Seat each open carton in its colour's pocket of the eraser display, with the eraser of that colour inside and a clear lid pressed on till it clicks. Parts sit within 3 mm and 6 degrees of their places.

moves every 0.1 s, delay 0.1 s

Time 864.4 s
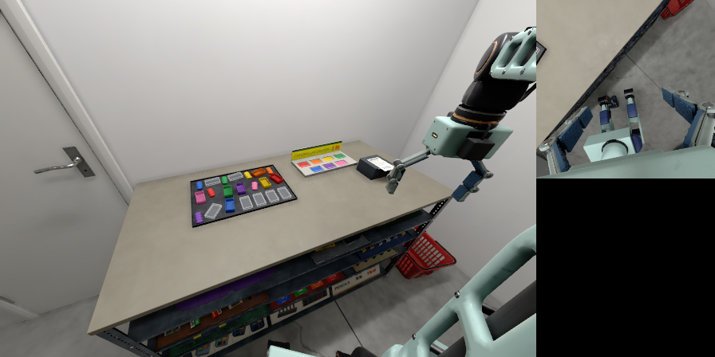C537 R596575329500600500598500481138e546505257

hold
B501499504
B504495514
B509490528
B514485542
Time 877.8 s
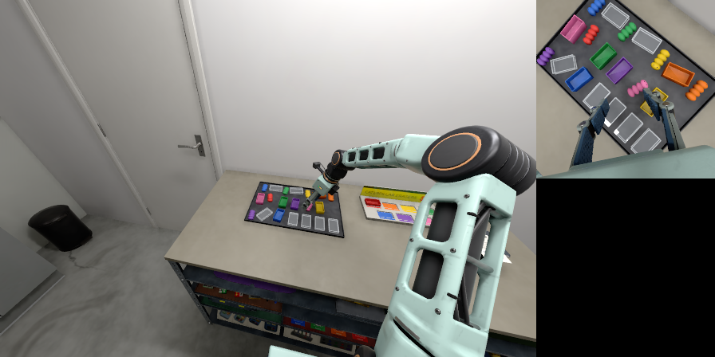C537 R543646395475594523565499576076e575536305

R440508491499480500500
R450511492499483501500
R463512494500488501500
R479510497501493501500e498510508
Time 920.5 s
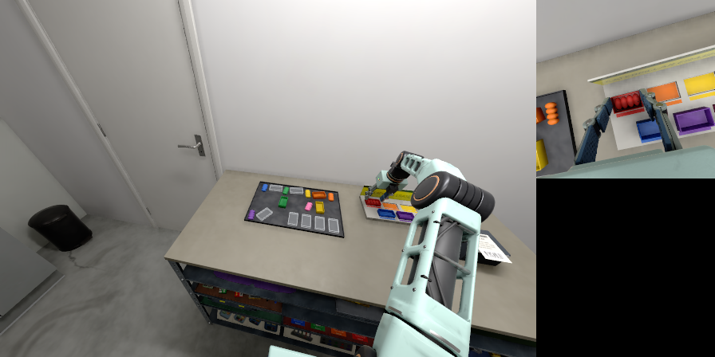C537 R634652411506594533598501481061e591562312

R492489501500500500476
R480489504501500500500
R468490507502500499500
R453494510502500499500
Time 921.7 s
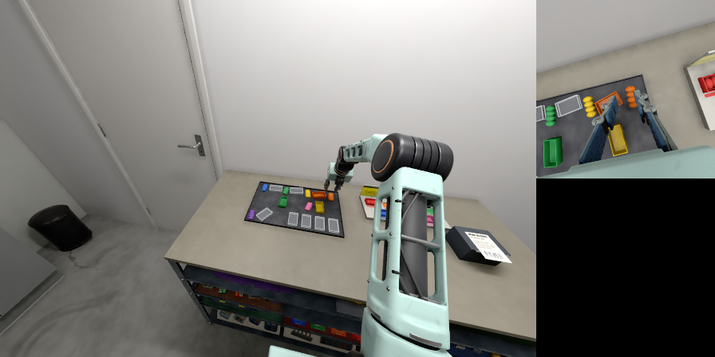C537 R575646423508590542598500480037e557542317

R433500514503500500500
R435499514503500500500e464503506
R434500513503500500500
R434501513503500499500
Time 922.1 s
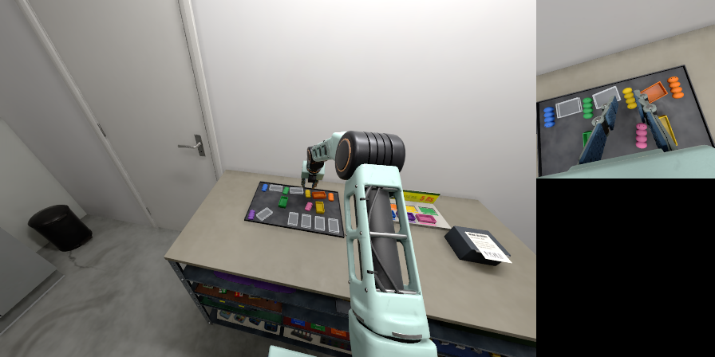C537 R546646429509589545598500480037e540543320

R435500514503500499500
R435500514503500500500
R437502513503501500500
R440504512503501499500
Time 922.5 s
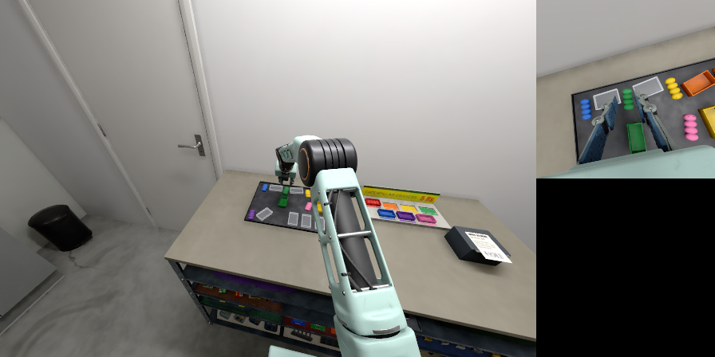C537 R518646435510587549598500479037e522549322

R447507511
R459509509502499500500
R473509507
R485508503501500500500
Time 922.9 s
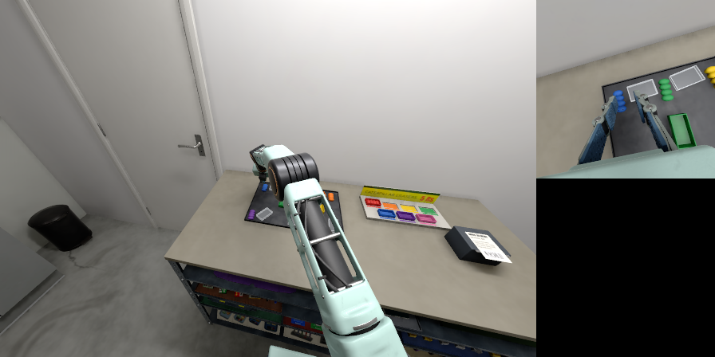C537 R497650439511585551598500479037e511559324

R495506501501500500500
hold
R501500500
hold
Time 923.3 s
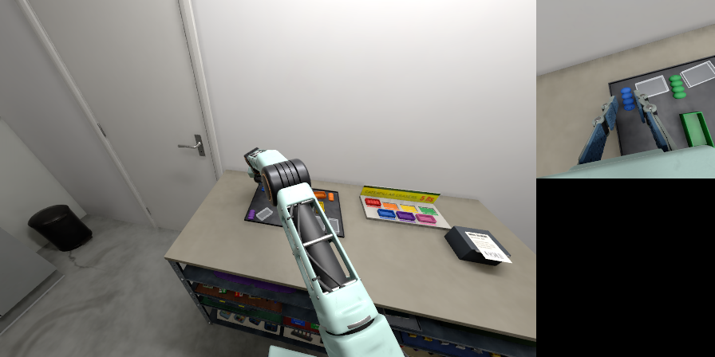C537 R495652440511585552598500479037e510561324

hold
R499507501
R498515501
R498518501
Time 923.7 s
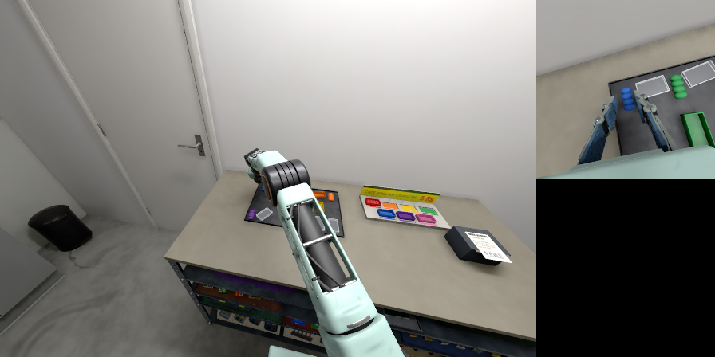C537 R495653440511585552598500479037e510561325

R499515500
R500510500
R500506500500501500485
hold
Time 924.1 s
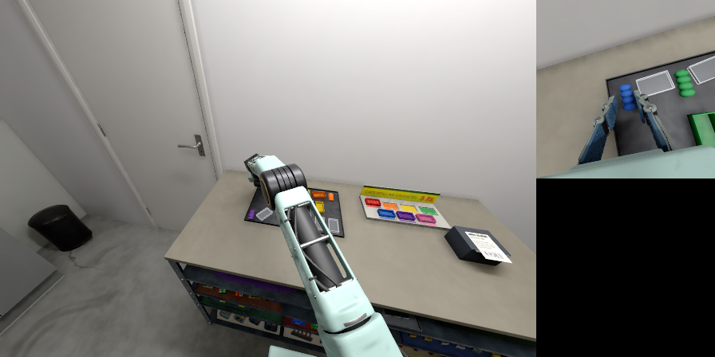C537 R494659440512585552598500479035e509566326

hold
hold
hold
R500498500
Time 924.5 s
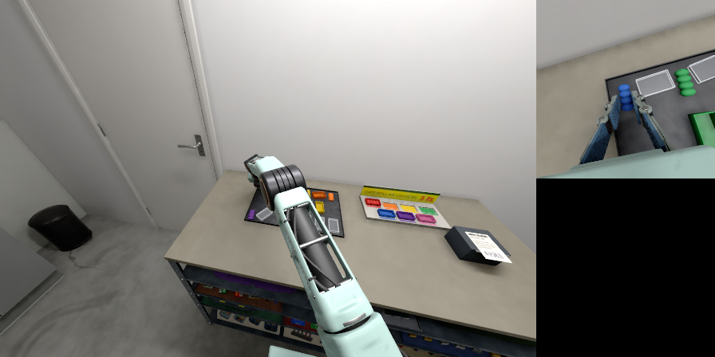C537 R494659440512585552598500478026e509566326

R500495500
R500491499
R500489497500502500500
R500489491500507500500
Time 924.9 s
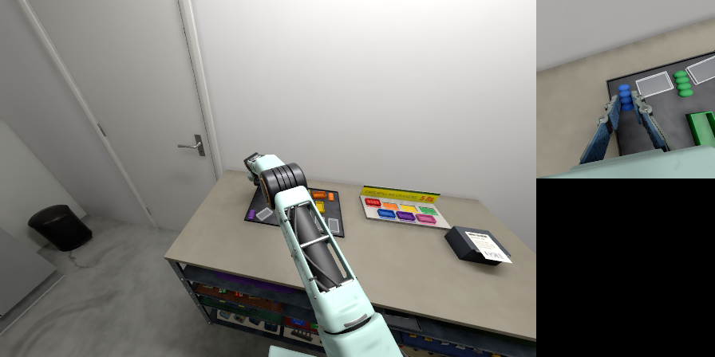C537 R494656440512585552597500477026e508563325

R499489484500514500500
R499492475500522500500
R499498469499526500500
R500504471499524500500
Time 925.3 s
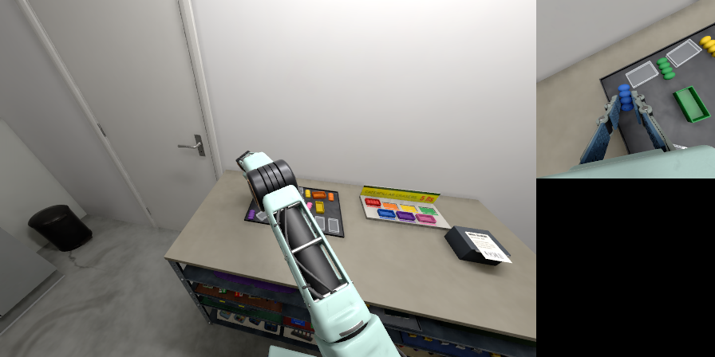C537 R494653430525585546587501451026e500560319

R500508477500520499500
R500510487500512499500
R499509494499505500500
R501508498499502500500
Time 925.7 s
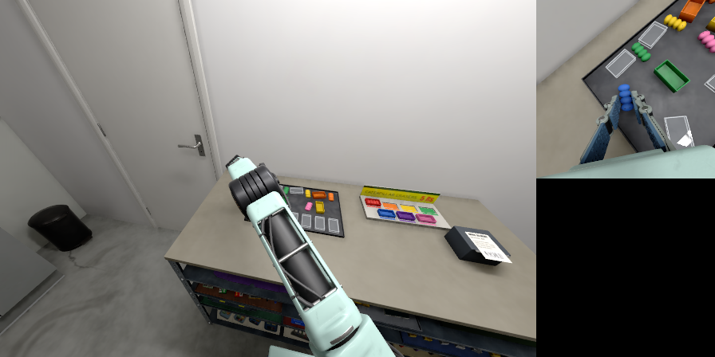C537 R494656423535585540576500434026e494563318

R501506500
R500505500
R500505500
hold
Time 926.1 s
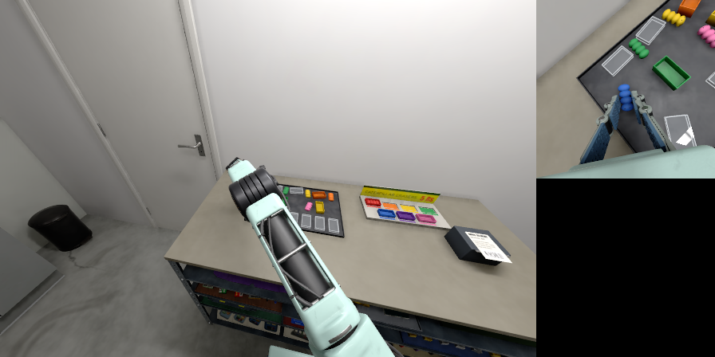C537 R494659423535585540575500434026e494564318

hold
R500500500
hold
R500501500500500500511
hold
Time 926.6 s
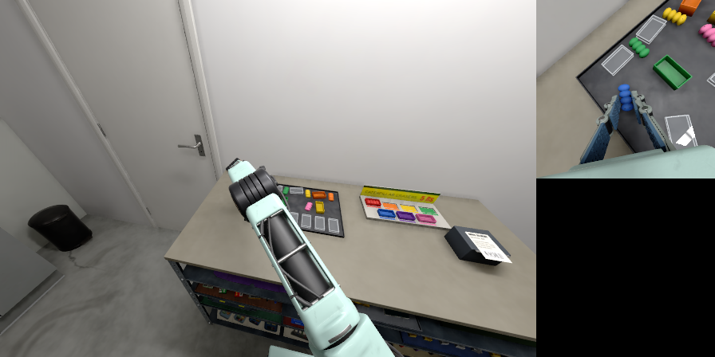C537 R494659423535585540575500434028e494565318

hold
hold
R500499500
R500495500
R500489500
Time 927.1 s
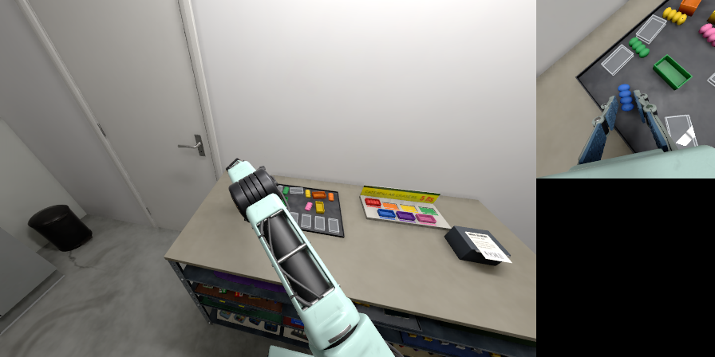C537 R494659423535585540575500434037e494564318

R500483500
R500479500
R500479500500497501500
R500483500499493501531
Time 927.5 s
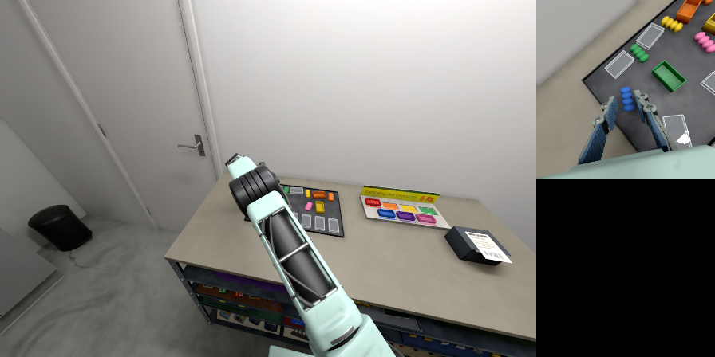C537 R494651423535585540576500435037e495559316

R501489501499487501500
R501495502498481501500
R502500502497474501500
R502501503496468502500
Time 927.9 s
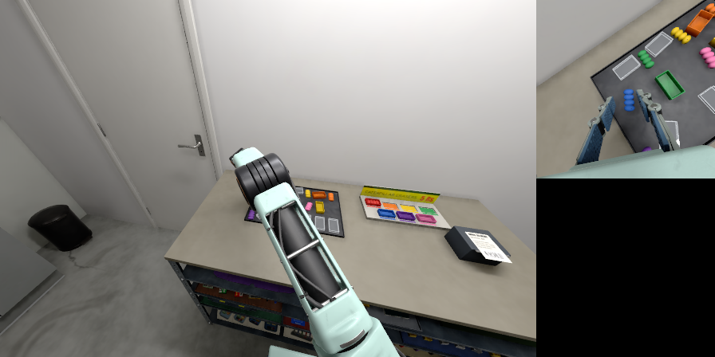C537 R494648424524586545588500453061e502550315

R502500503495465502500
R502499503495465501500
R502499503495465500500
R502500502496465500500
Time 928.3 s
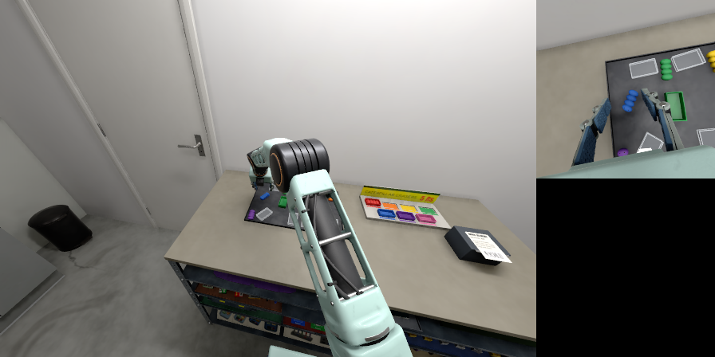C537 R495648425499590544600500502068e522545320

R503500502496464499500
R503500503496465499500
R502503502496468499500
R502506501496471498500
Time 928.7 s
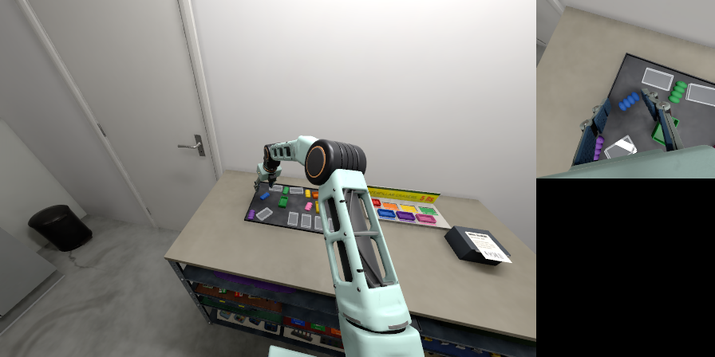C537 R496648426482592535589499546068e535550324

R502507501498478498500
R501507501499485499500
R500506500499492499500
R500505500
